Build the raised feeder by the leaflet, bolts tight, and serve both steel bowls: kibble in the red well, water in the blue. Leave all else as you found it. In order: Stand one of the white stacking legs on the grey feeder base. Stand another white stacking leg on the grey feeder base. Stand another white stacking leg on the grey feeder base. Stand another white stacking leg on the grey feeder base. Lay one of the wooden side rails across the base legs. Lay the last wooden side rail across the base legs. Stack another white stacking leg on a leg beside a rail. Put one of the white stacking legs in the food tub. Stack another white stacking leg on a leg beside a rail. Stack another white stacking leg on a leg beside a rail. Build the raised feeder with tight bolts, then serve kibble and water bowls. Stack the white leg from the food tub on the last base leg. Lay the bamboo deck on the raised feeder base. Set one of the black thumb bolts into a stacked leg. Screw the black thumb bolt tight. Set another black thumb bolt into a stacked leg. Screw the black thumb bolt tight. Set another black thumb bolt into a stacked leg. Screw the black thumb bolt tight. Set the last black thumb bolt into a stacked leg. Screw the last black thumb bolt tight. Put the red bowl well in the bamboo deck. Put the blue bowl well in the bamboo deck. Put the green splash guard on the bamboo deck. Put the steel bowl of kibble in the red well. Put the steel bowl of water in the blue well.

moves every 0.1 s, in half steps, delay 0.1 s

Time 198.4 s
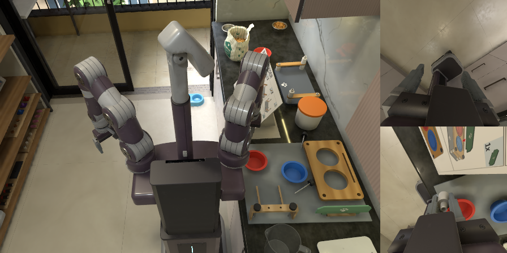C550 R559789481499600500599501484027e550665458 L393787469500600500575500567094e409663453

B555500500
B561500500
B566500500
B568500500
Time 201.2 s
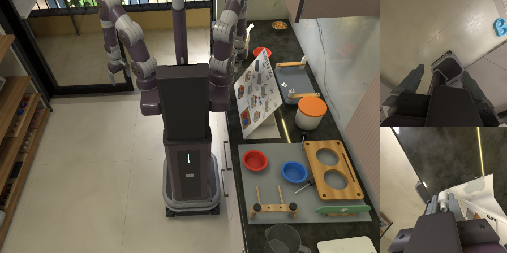C550 R558787602499600499599501485027e547666577 L389787584500600500574500567094e405663570

R560476588501490498500
R561476589501490498500
R563478586502490501500
R568478579502490501500
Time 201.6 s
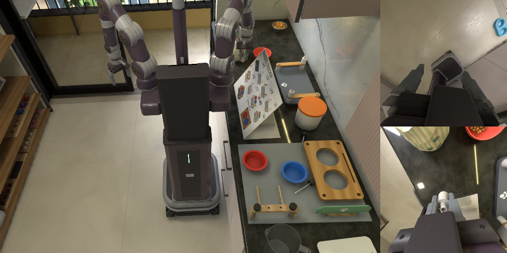C550 R571783621499600499600501493027e552668584 L389787585500600500574500567094e405663570

R583484562
R596490541
R605498513502504496500
R609502490502508496500
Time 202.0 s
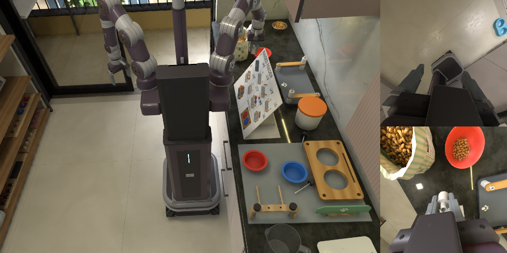C550 R589780634498600499600502496027e560675590 L389787585500600500574500567094e405663570

R610506475501510498500
R608508470501510498500
R606510469501508498500
R601508471499508497500
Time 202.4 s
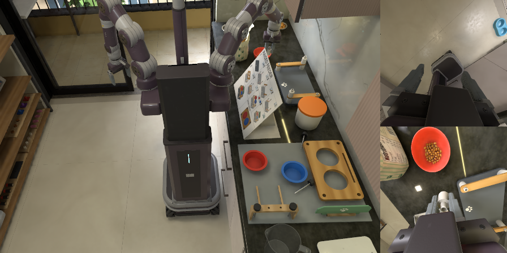C550 R612782630498600500599502490027e573682589 L389787584500600500574500567094e405663570

R581506474
R553504481501504498500
R525500490
R507498495
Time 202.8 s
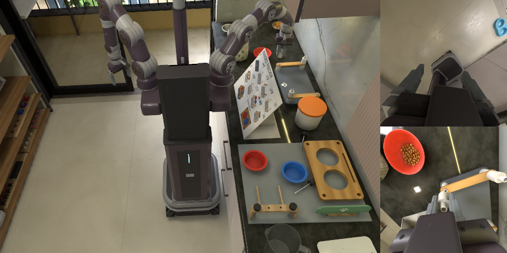C550 R627783626498600500599502486027e582689587 L390787585500600500574500567094e405663570

hold
hold
hold
hold
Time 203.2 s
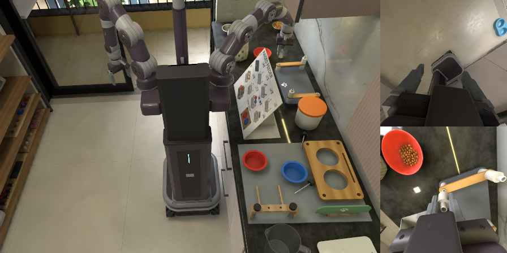C550 R627783626499600500599501486027e583689587 L389787585500600500574500567094e405663570

R497498496
hold
hold
hold
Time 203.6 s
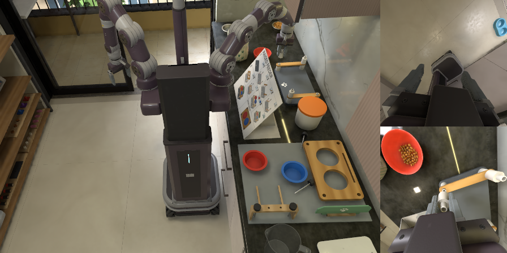C550 R627783626499600500599501486027e583689587 L390787584500600500574500567094e405663570

R498514495
R498530490
R497540488
R498538490
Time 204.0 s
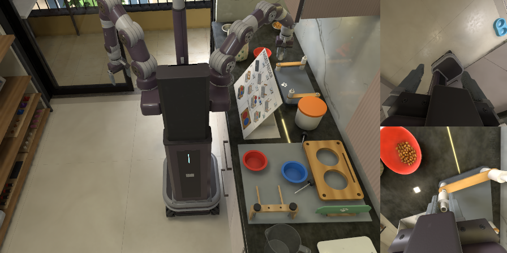C550 R627788625498600500599502486027e583690587 L389787584500600500574500567094e405663570

R498530495
R499522497
R498520499
R498518499
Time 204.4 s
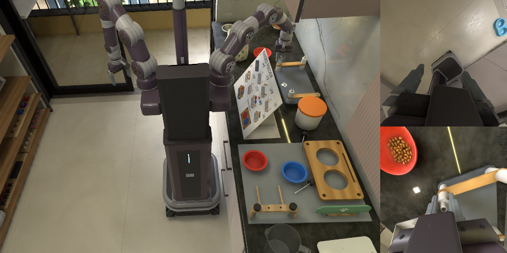C550 R627794624498600500599502486027e585694588 L390787584500600500574500567094e405663570

R499510497
hold
hold
hold
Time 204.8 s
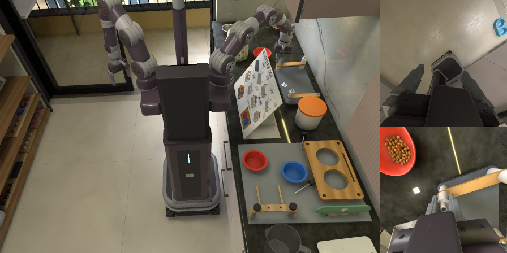C550 R627796624499600501599501486027e585696588 L389787584500600500574500567094e405663570

R498500499500500500519
R498496499
R498474499
R497450496
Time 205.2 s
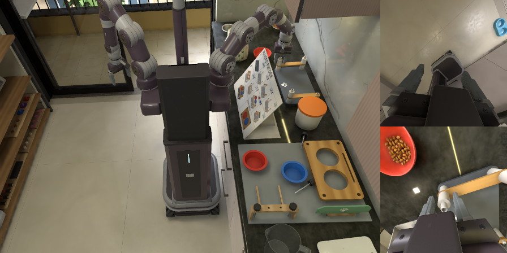C550 R627796624499600500599501486046e585695588 L390787585500600500574500567094e405663570

R491434491500504500500
R481430484500510500500
R469438476500522500500
R458450471500534500500
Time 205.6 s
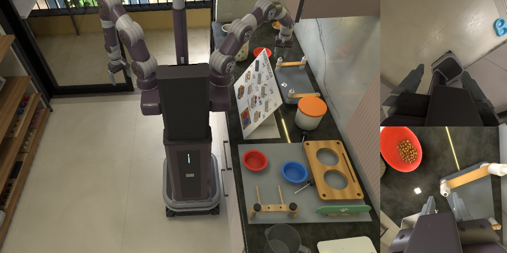C550 R624783622500600501598501481046e582687586 L390787584500600500574500567094e405663570

R454456467502538501500
R451458463502540501500
R457462455499540502500
R465470448499540502500
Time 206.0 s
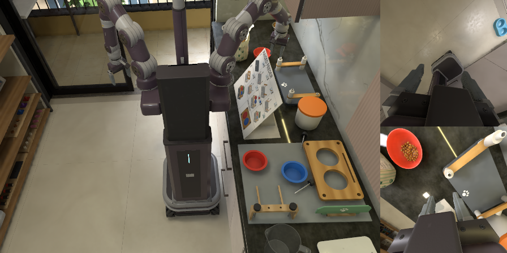C550 R615774615501600502589501455046e574675579 L389787584500600500574500567094e405663570

R479480441502538501500
R491490440503534499500
R499494437501534498500
R500494436501536498500
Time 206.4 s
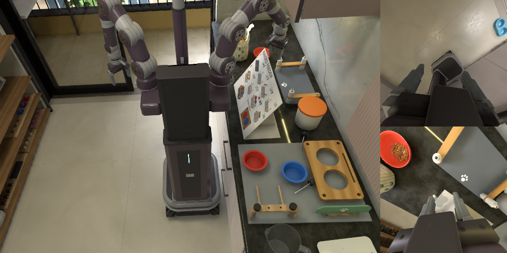C550 R612770603502600503574501433046e568668571 L389787584500600500574500567094e405663570

R501494434501536498500
R501494434501536498500
R501494434501538498500
R501496434501538498500
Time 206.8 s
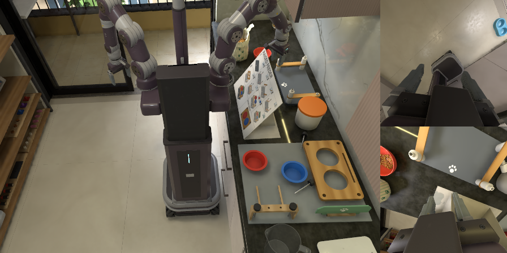C550 R612769590504600504554501416046e566664564 L389787584500600500574500567094e405663570

R502496432498538499500
R502494432498540499500
R501494434499540497500
R501494434499540497500
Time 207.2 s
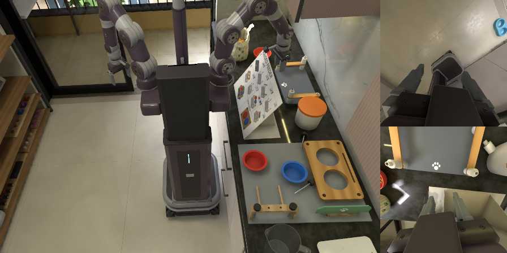C550 R613768576506600503527501404046e564662557 L389787584500600500574500567094e405663570

R501494434499540497500
R502494432499542497500
R500496431499542497500
R501496434497542496500
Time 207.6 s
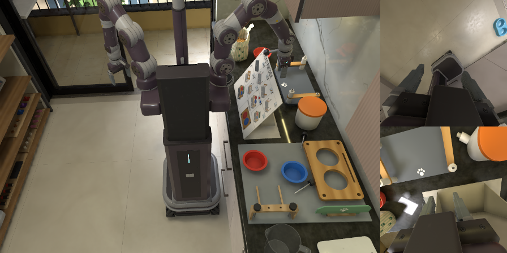C550 R613767562509600501498501400046e561660552 L389787584500600500574500567094e405663570

R501496434497542496500
R503494433497542496500
R504492422498542499500
R507492412498542499500
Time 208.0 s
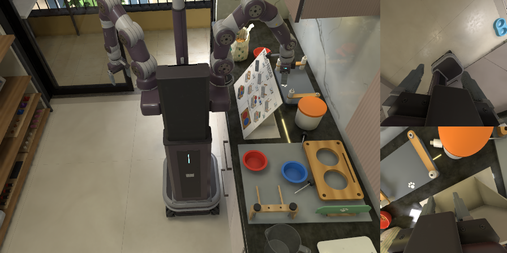C550 R614766548511599497468501405046e559659547 L389787584500600500574500567094e405663570

R511492399498540499500
R512492391498540499500
R512490386497538501500
R513490384497536501500
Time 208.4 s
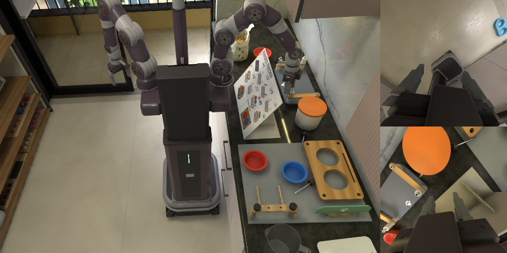C550 R616765527510599495442501419046e561659540 L389787584500600500574500567094e405663570

R513490384497536501500
R516492388496532498500
R519500400496520498500
R525510416
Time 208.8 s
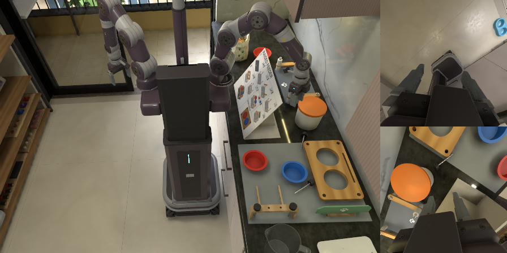C550 R619763504508599492424501434046e565662530 L389787584500600500574500567094e405663570

R533524440497488501500
R541534460497472501500
R545540471498462499500
R546542473498460499500
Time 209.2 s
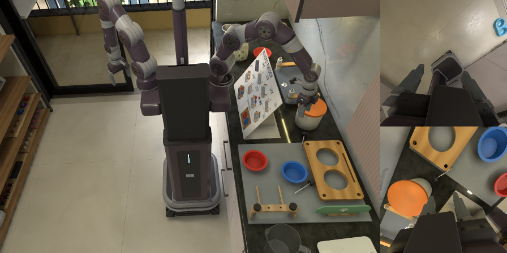C550 R627769492508599493432500426046e572668522 L389787584500600500574500567094e405663570

R543542474498460499500
R545542475498460499500
R545542475499460497500
R542540478499462497500
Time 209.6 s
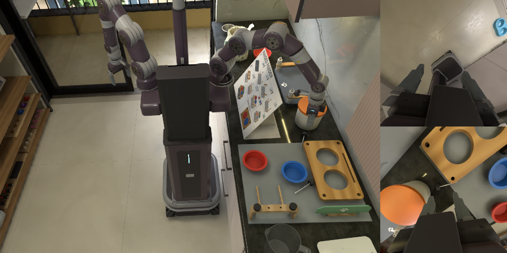C550 R636778487510599495456500410046e581677516 L389787584500600500574500567094e405663570

R527526486498476499500
hold
R502498501499498497500
hold
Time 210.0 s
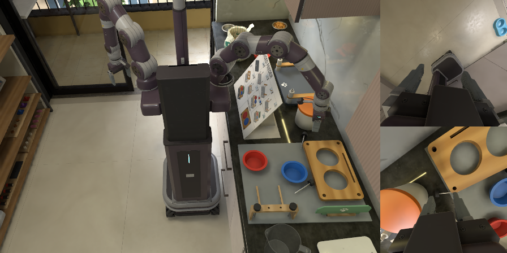C550 R641783484510599497469500405046e586684513 L390787584500600500574500567094e405663570

hold
hold
hold
R498498504
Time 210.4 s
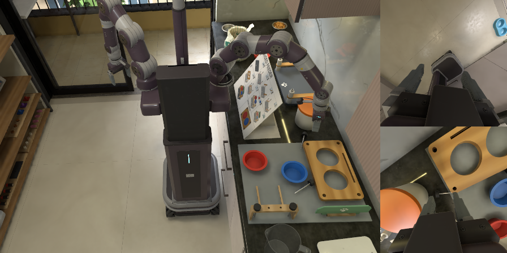C550 R641783484511599497469500405046e586684513 L390787584500600500574500567094e405663570

R500498504
hold
hold
hold
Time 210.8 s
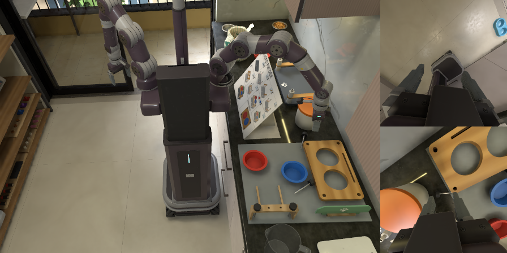C550 R641783484511599497469500405046e586684513 L390787584500600500574500567094e405663570

R516516490500484500500
R534534481500468500500
R543542476500462500500
R540540477498464499500
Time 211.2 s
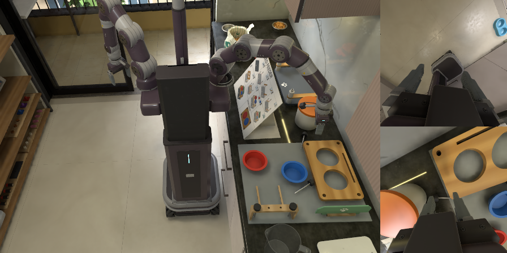C550 R646787482511599499484501401046e589689511 L389787584500600500574500567094e405663570

R527528484498474499500
R515516492498484499500
R506506496
hold
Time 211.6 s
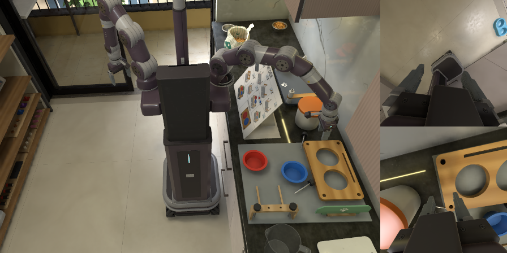C550 R651793479511599500500500400046e593698508 L390787584500600500574500567094e405663570

hold
hold
hold
B499500500
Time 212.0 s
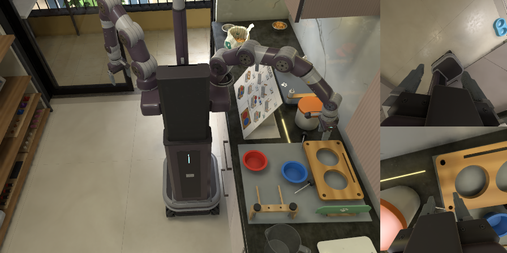C550 R651793479512599500500500400046e593699508 L390787584500600500574500567094e405663570

B492500500
B479500500
B464500500
B453500500
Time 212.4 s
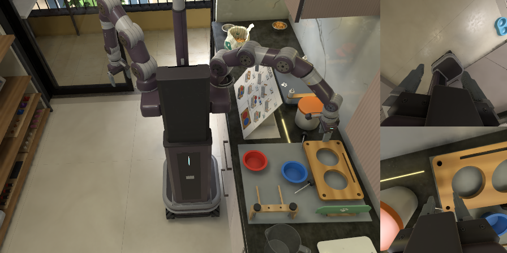C550 R652793475512599499500499400046e593699504 L390787580500600499574501567094e405663566

B446501500
B445501499
R498496504500498500500 B449500499
B457500500
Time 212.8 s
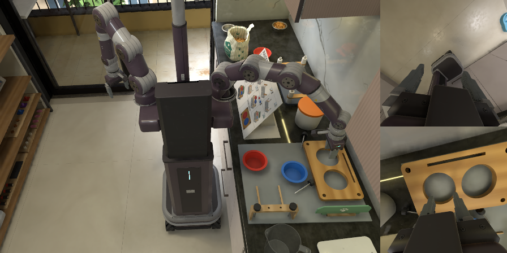C550 R652793450512599500500500400046e594699482 L390787556500600501575500567094e406663545

B470500500
B485500500
hold
hold
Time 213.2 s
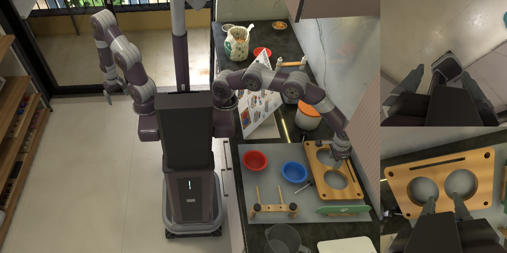C550 R652793439512599500501500400046e594699469 L391787545500600501575500567094e406663532

hold
hold
hold
hold
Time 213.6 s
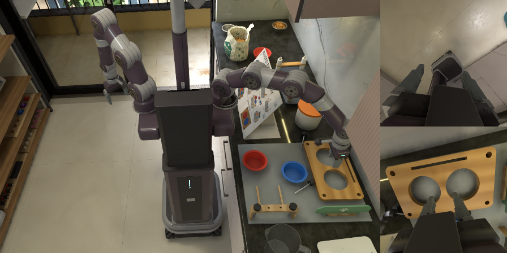C550 R652793440512599500501500400046e594699469 L391787546500600500575500567094e406663532

hold
hold
R502520505
R505544504
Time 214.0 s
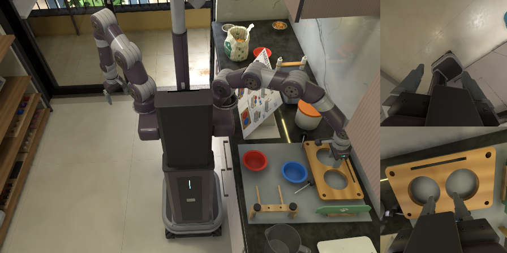C550 R653793440512599500501500400046e594699469 L391787546500600500575500567094e406663532

R507560503
R510562503501502498500
R507556503
R504544502
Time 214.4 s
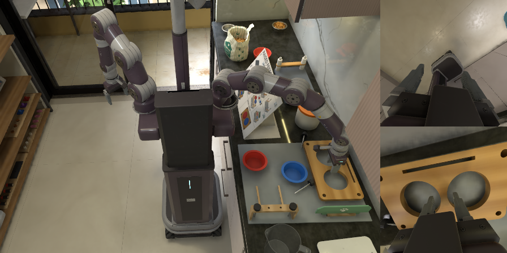C550 R654806441512599501500501400046e597708468 L391787546500600500575500567094e406663532

R501524503500500500500
hold
R499498502
R497498501500500500460
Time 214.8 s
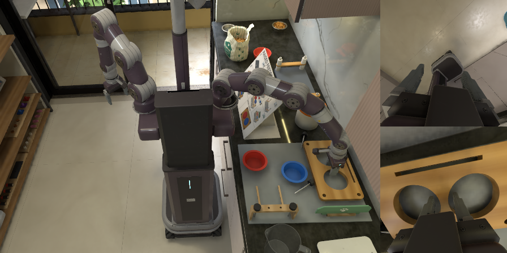C550 R655811441511599501500501400046e599713468 L391787546500600500575500567094e406663532

R497498501500500500460
R499498502500500500460
R499498502
hold
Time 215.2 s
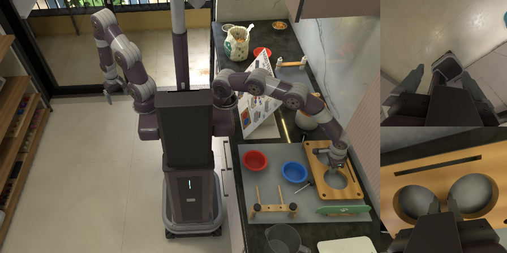C550 R655811441511599501500501400022e599713468 L391787546500600500575500567094e406663532

hold
R498472504
R497444507
R497416516498502499500
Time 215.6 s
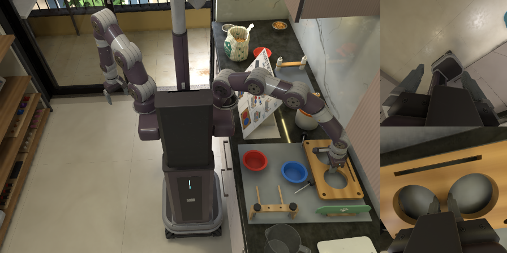C550 R655808441511599501500501400022e598712468 L391787546499600500575500567094e406663532

R492404527500504500500
R490400535
R489406541500502500500
R488414548500502500500
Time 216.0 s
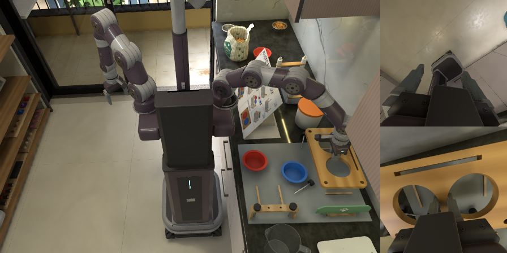C550 R653790447511599500498501400022e595697472 L391787546500600500575500567094e406663532

R489418557500502500500
R486426566500504500500
R483434574500508500500
R480442579
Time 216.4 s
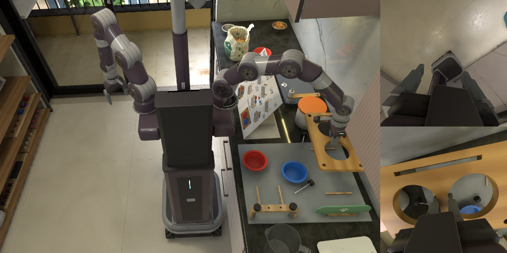C550 R650775459511599499495500400022e590683480 L391787546499600500575500567094e406663532

R480446584502504501500
R480448584
R480448584500502500500
R482450584
